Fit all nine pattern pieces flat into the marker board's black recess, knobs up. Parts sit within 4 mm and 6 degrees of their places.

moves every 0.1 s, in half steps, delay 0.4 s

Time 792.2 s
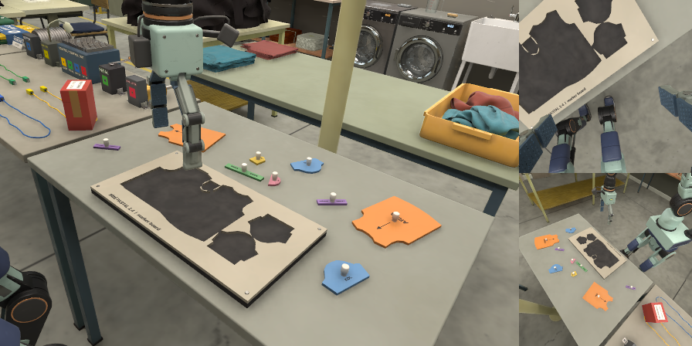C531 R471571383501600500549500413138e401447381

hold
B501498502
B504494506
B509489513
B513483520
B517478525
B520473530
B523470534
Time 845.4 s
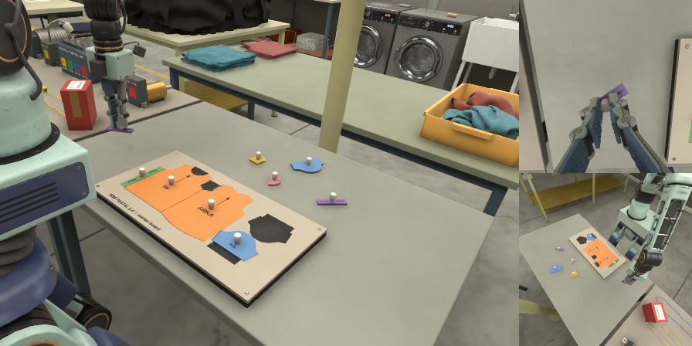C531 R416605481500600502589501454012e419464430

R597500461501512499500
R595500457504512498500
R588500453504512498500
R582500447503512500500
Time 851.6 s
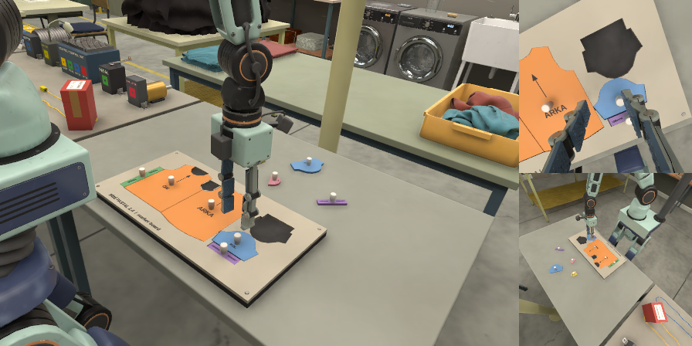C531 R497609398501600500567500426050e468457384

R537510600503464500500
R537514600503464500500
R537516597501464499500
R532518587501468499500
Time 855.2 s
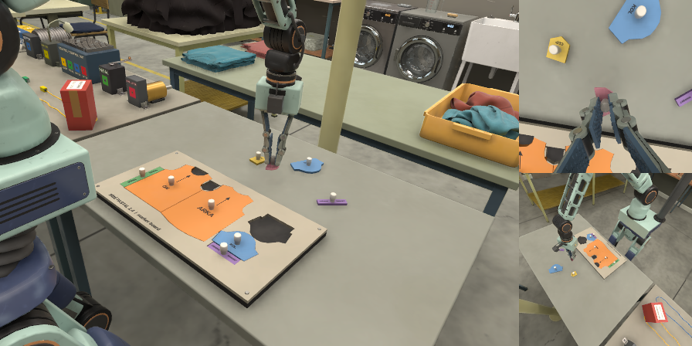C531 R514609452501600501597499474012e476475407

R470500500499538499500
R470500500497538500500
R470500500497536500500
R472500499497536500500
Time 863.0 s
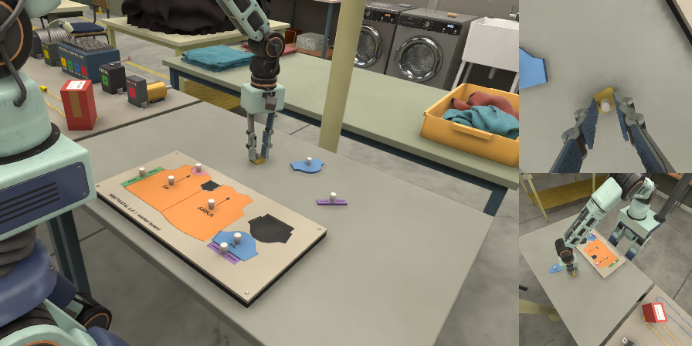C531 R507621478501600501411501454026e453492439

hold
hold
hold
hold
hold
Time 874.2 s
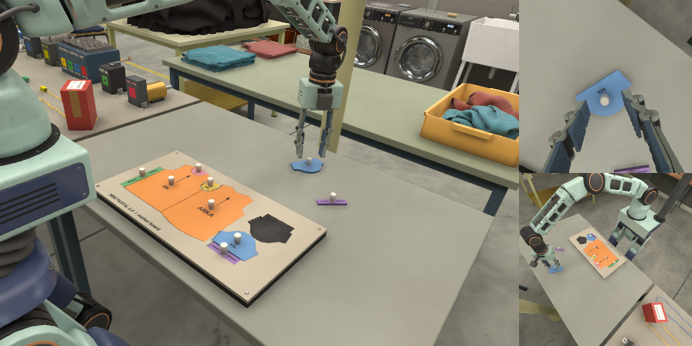C531 R541615474500600500599500516050e488507415

R499532499
R499520499
hold
hold
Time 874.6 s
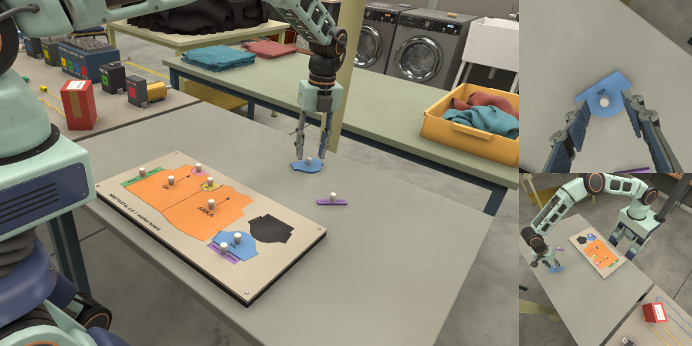C531 R541617474500600500599500516045e488508415

hold
R500500500500500500474
hold
hold
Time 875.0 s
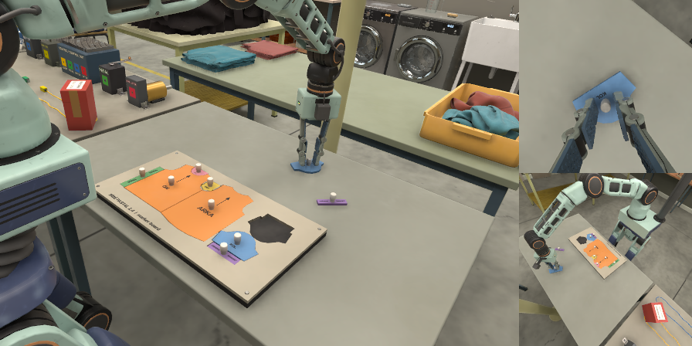C531 R541621474500600500599500516026e488511416

hold
hold
hold
hold
hold
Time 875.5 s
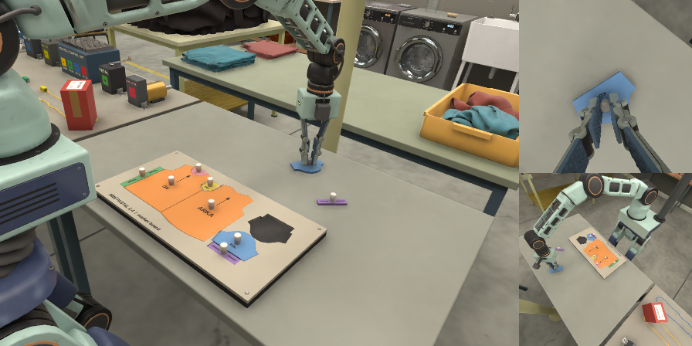C531 R541621474500600500599500516013e488511416

R501490499
R500478497
R497460489500504500500
R490446478501510501500
R484442458501520501500
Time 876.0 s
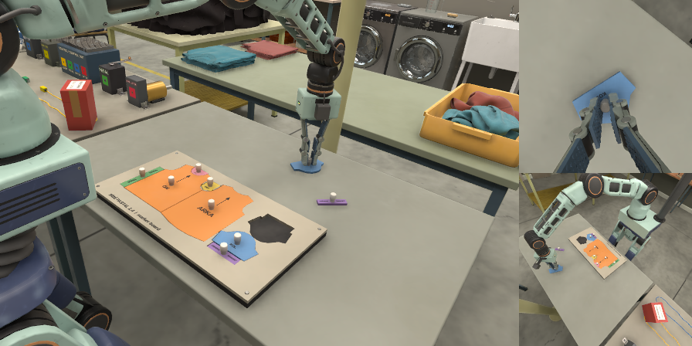C531 R541621474500600500599500516012e488511416

R477452439503528503500
R470472425503532503500
R469488421503534503500
R469498418503536503500
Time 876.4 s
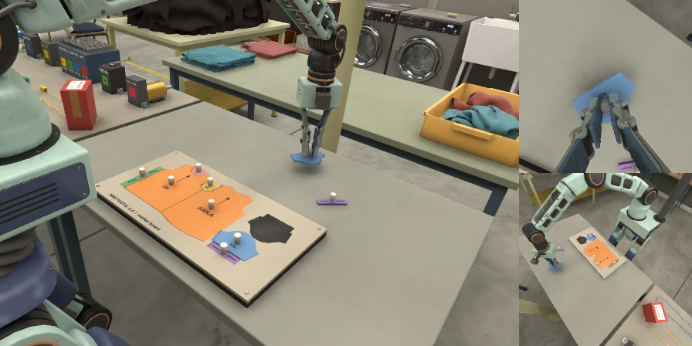C531 R539612470501600501599499511012e488502413

R467500417503538503500
R466500418501536501500
R467500420503536500500
R469500418503536500500
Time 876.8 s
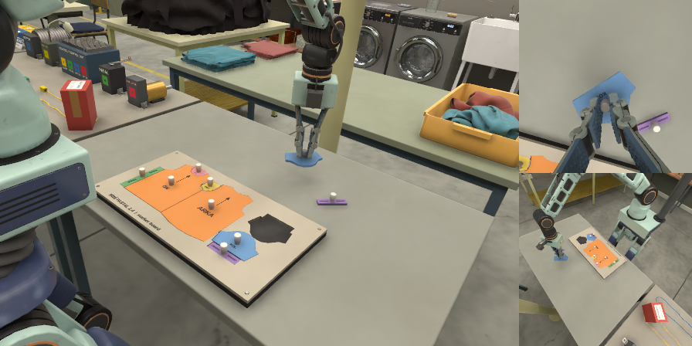C531 R533606454500600504599500486012e485484403

R467500417504536501500
R469502418503536500500
R469506418503536500500
R469510418503536500500
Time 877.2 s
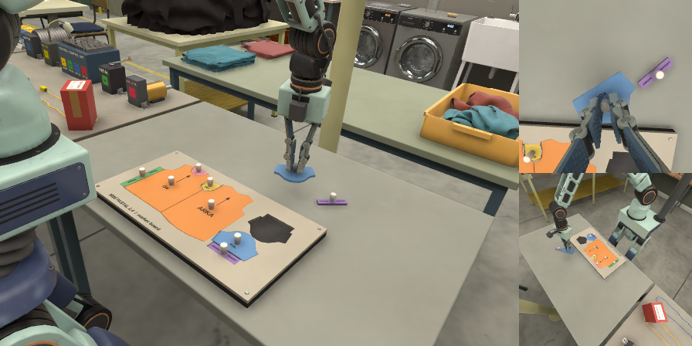C531 R526607437502600507591501459012e481473394

R469514418503534500500
R469518421501534501500
R472518429500532500500
R478518443501524499500
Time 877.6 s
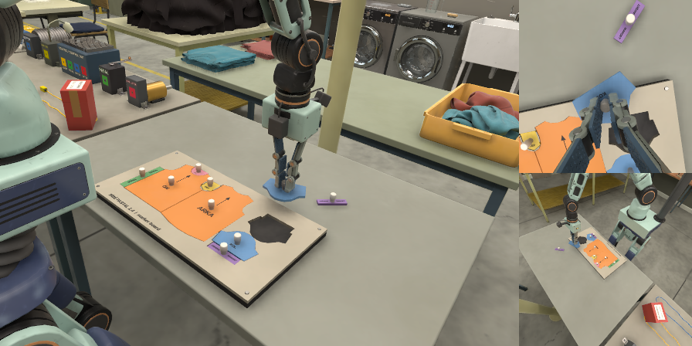C531 R519607419505599509577502436012e477465386

R485514463501516499500
R490510481500508500500
R498506493499504501500
hold
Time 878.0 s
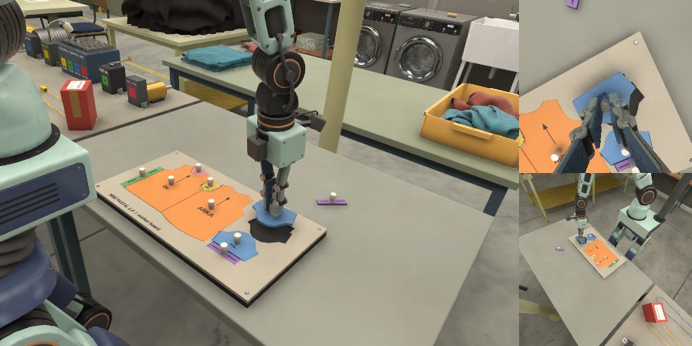C531 R513611402508599509559503419012e476462379

hold
hold
R497508500
R497516500501500499500
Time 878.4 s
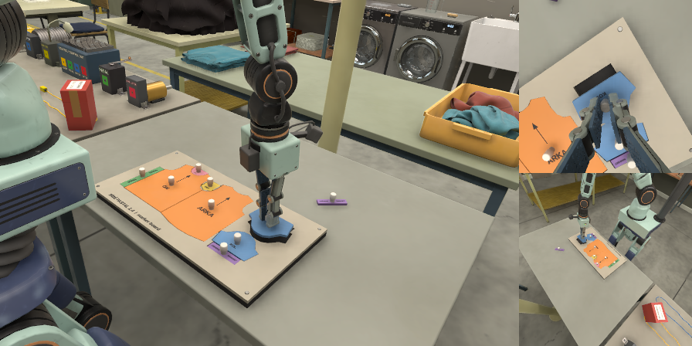C531 R512613399508599509554503416012e476462377

R499516499
R500510500
R499504499
hold
R497500497
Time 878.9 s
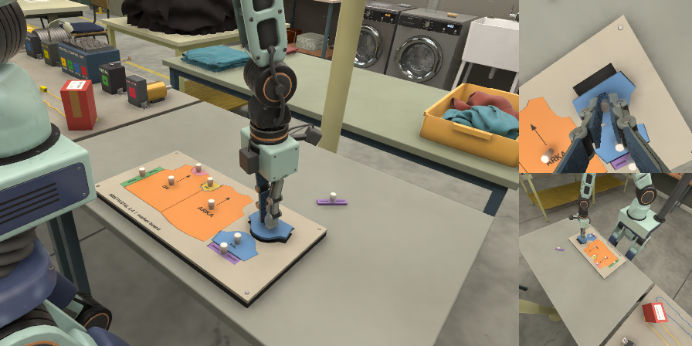C531 R511615399508599509554503416012e478463378

hold
R500504500496500504500
R501506501491500508500
R503508503486500509500
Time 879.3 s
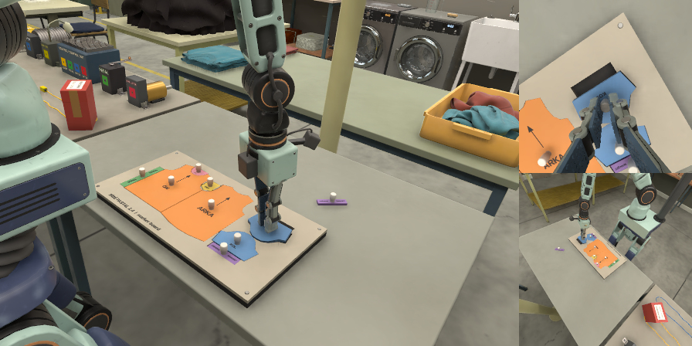C531 R511616398509599510554503416012e478464377

R503506503486500509500
R501504501492500506500
R501502501
hold
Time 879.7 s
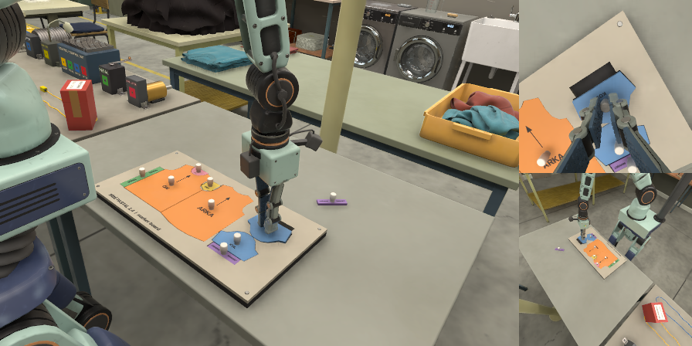C531 R511617398506600507554503416012e479465380

R501500501
hold
hold
R500500500500500500510
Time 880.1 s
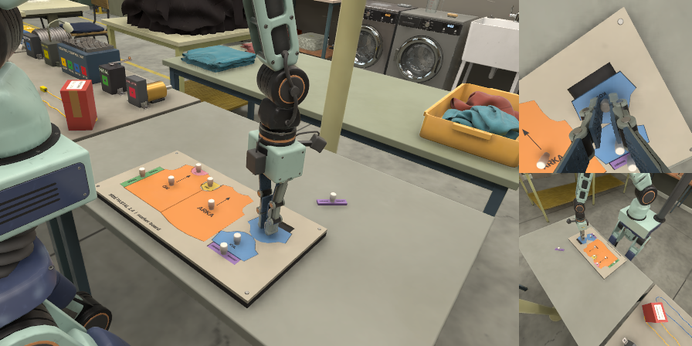C531 R511618399501600500554500416012e479467386

hold
hold
hold
hold
hold
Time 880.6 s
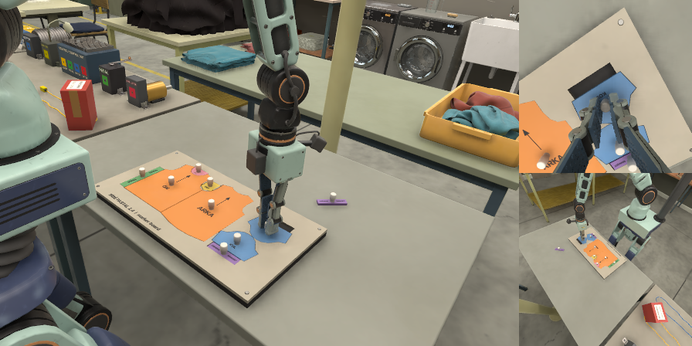C531 R512618399501600500554500416017e479467386

R500492500
R501482501500500500528
R510466509500498500500
R522458520
R543466539500496500500
R560480553500494500500e512514511
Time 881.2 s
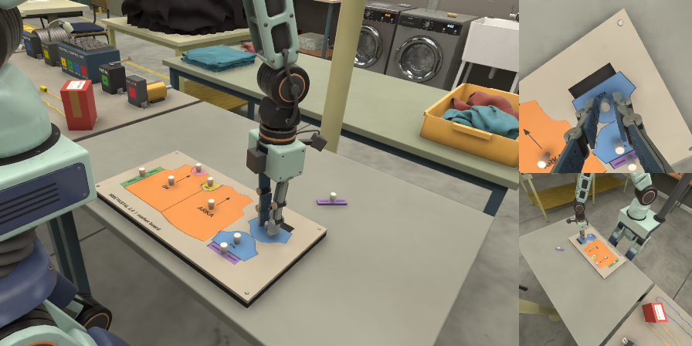C531 R512617399501600500554500416022e479467386

R572494564500492500500
R579504565500492500500
R579510568500492500500
R580514569500492500500
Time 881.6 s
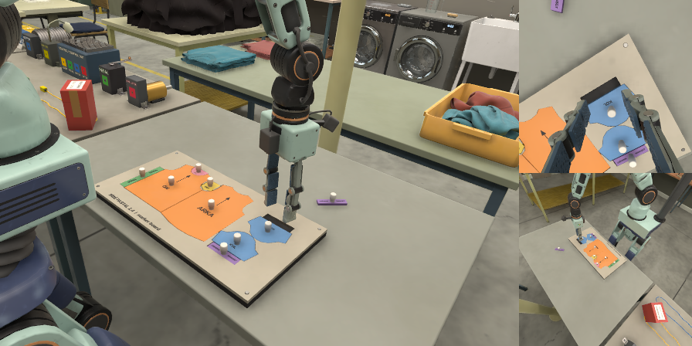C531 R518609405501600500556500417050e476464386

R574516567501492499500
R571518561501492499500
R556516548501494499500
R537514533501496499500
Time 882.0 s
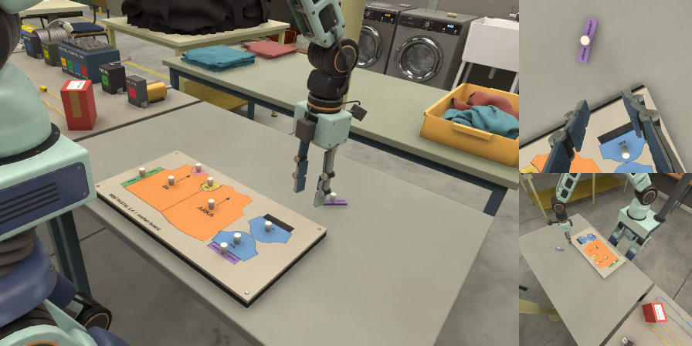C531 R535610419500600500561500421050e482473391

R519510517
R507506507
hold
hold
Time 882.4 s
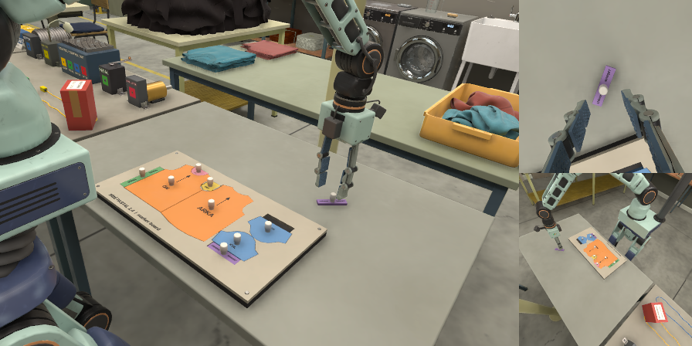C531 R549614431499600500565500424050e489487397

R501516499500500497476
R501532499
R499534499
R500520500
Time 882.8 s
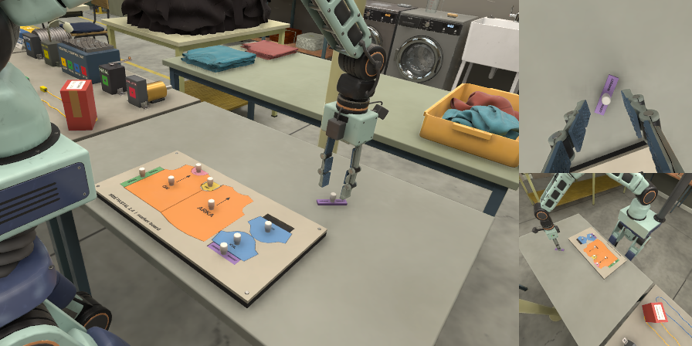C531 R550615433500600500565500424050e490490399

R500510500
hold
hold
R500498500500500500474
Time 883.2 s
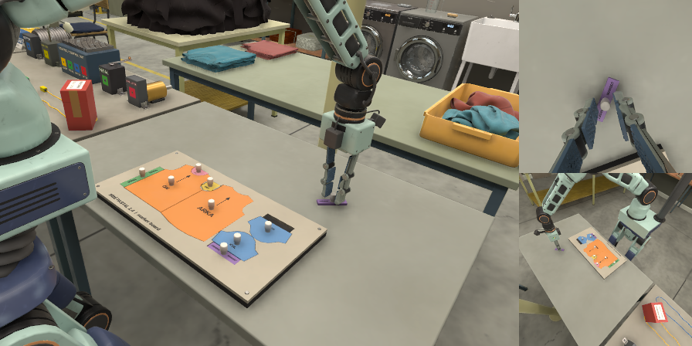C531 R550620433501600500565500424026e491493399

hold
hold
hold
hold
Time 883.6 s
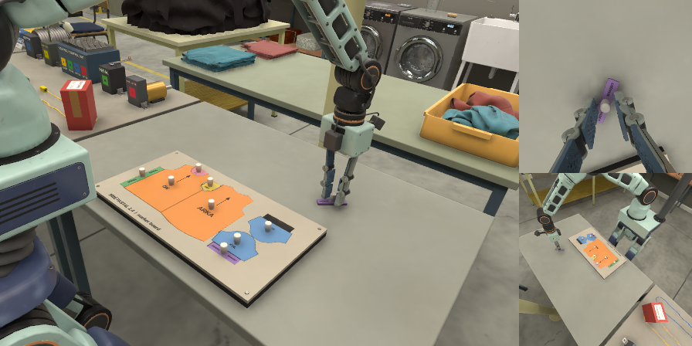C531 R550621433501600500565499424026e492494400

hold
hold
hold
R500490500
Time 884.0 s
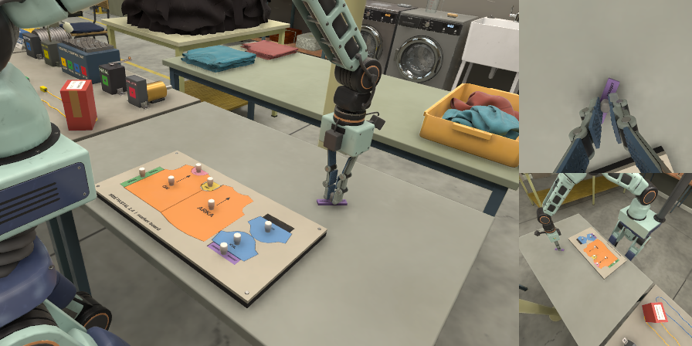C531 R550621433501600500565499424012e492494400

R499478499
R493458493500504500500
R484444485499512501500
R470442476496522502500
R457454467493528502500
R450474460493534502500
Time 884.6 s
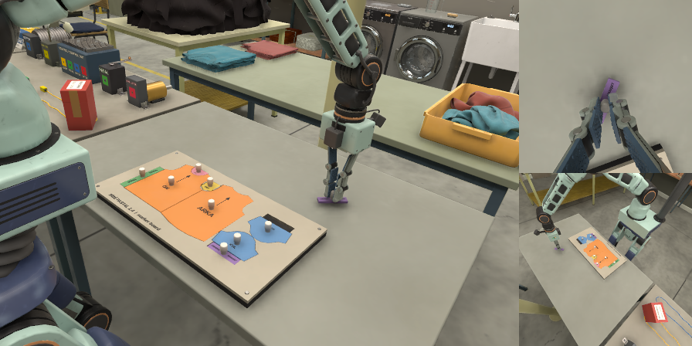C531 R550619432501600500565499424012e491492399

R448490456495536503500
R447502458493538505500
R448506459493538505500
R445512456493536505500
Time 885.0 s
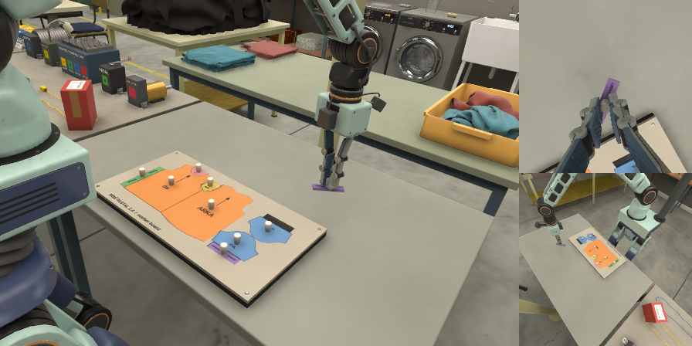C531 R544608428501600498554498416012e485480398

R447516458495536506500
R448518459495536506500
R452518460496534504500
R461518468496526504500
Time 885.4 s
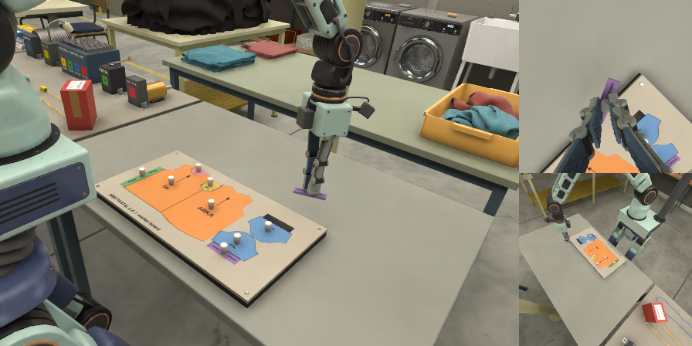C531 R533607418498600494528495404012e479473398

R472518477497518503500
R485512489499510501500
R496506496
hold
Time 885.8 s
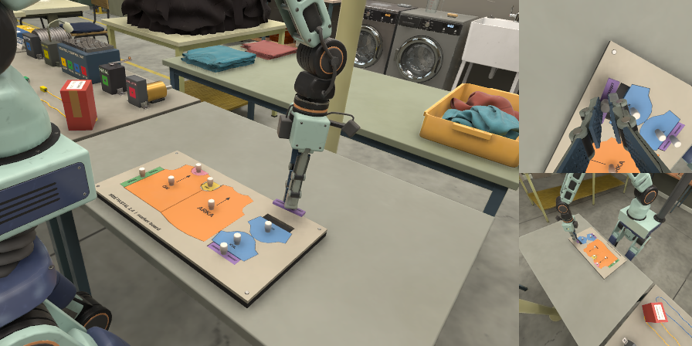C531 R522611410492599492502492400012e477471398

hold
hold
R499510501
R499516501
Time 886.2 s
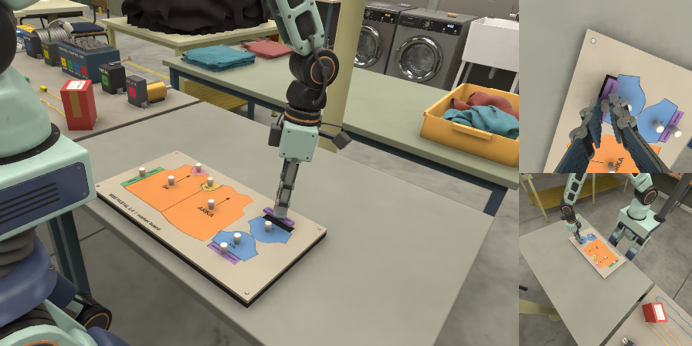C531 R518613406490599492493491401012e478471398

R499514501
R501508501
R503504500
hold
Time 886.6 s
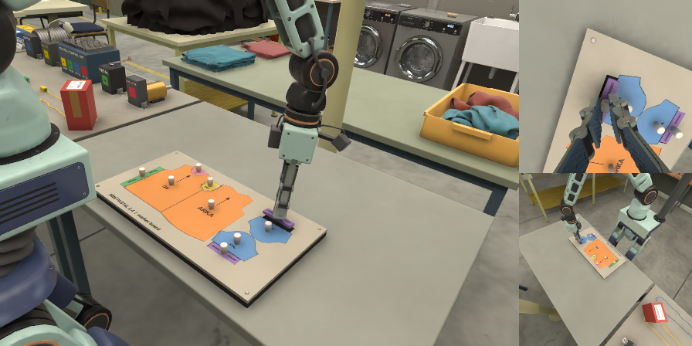C531 R518615406490599492494491401012e478472399

R503500500
hold
R501502499503500497500
R499506499508500491500
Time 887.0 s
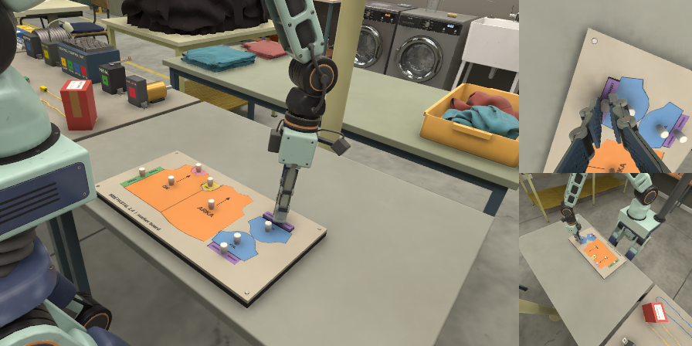C531 R518617407490599492494491401012e479473399

R497506497511500485500
R497504497511500485500
R497504500507500490500
R497504500
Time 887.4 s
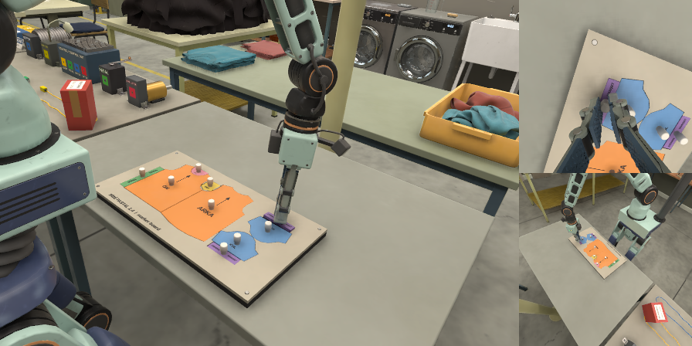C531 R518617406492599493493493400012e479473399

hold
hold
hold
R500500500500500500510
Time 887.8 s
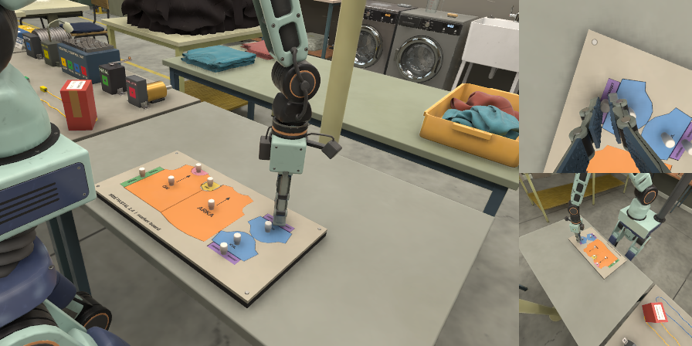C531 R518618406501600500493500400012e478470395

hold
hold
hold
R500496500
R500488500
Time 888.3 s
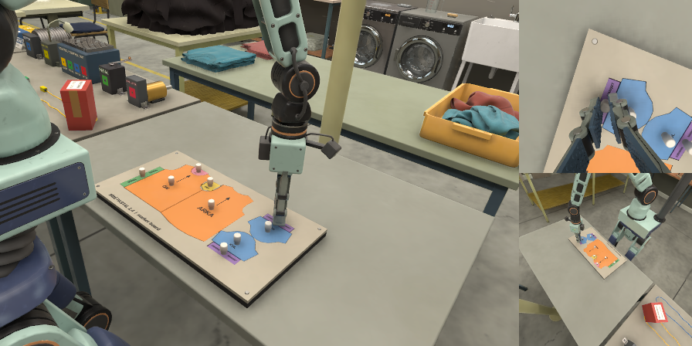C531 R517618406501600500493500400012e478470395

R500470500
R500446500
R497428497
R493416496
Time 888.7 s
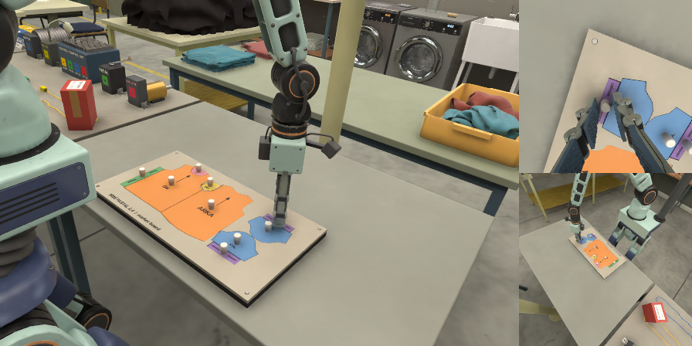C531 R517618406501600500493500400022e478470395

R483412492499500501528
R470410489
R460414485
R458422484
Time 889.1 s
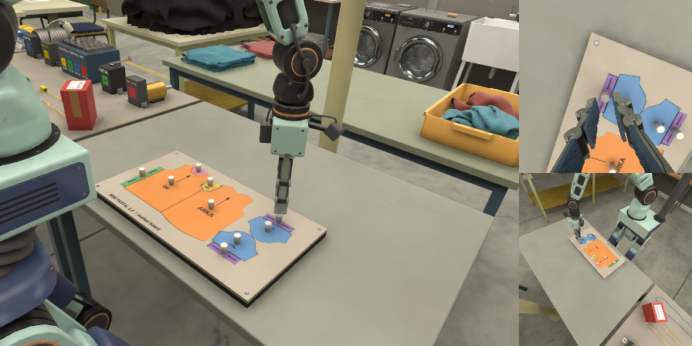C531 R517607406502600500493500400022e472462393

R465438485
R477462490
R490482496
R497494500
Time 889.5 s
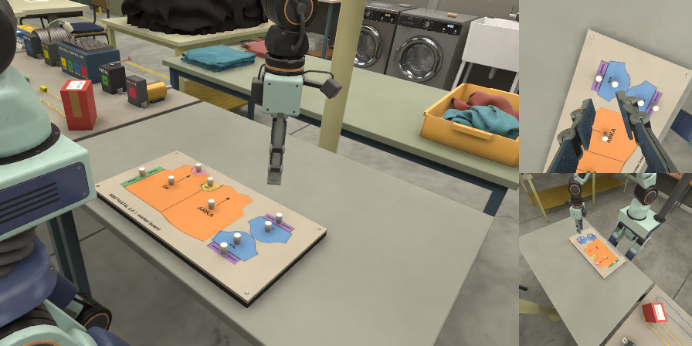C531 R511588404501600499493500400041e457450387

hold
hold
hold
hold
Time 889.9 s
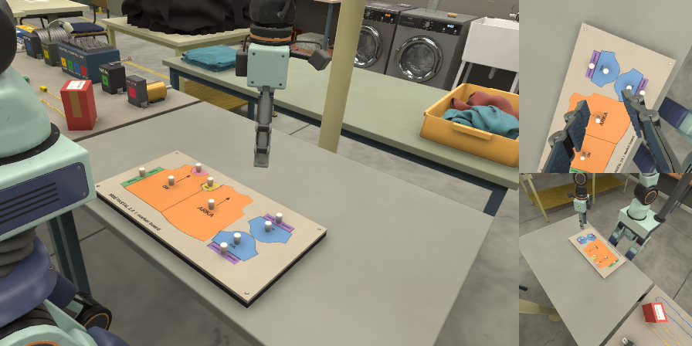C531 R506578401501600499493500400050e447445382

hold
hold
hold
hold
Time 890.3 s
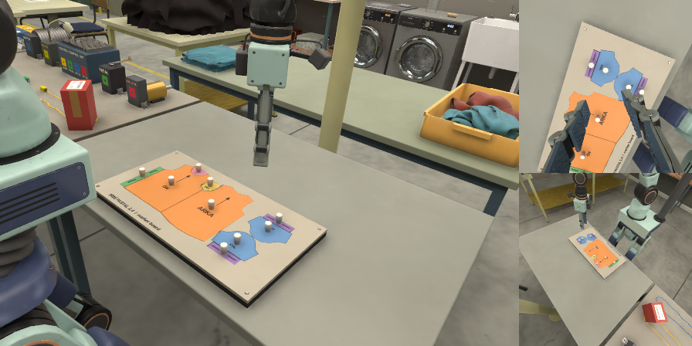C531 R506578401501600499493499400050e447445383

hold
hold
hold
hold
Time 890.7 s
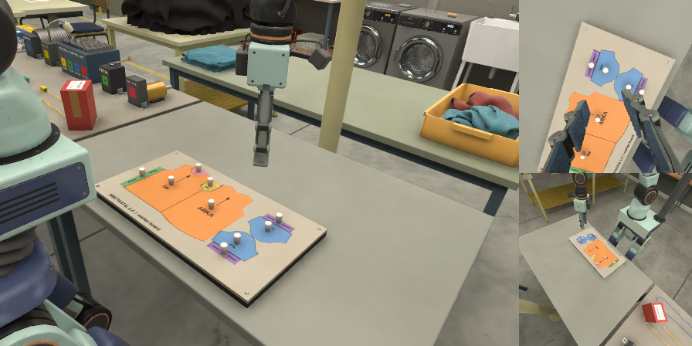C531 R506578401501600499493499400050e447445383

done
